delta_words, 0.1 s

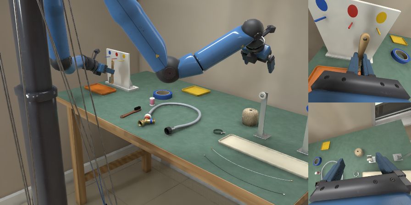R 419 330 1310, 36 70 61, 74 18 -64, 94. L -260 539 1973, 65 42 63, 69 0 -72, 14. Base. Camera 666, 0 35 94, 100 0 0

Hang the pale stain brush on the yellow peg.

R left 1 away 1 L right 6 near 5 tipaway 0 close 14 B500500500
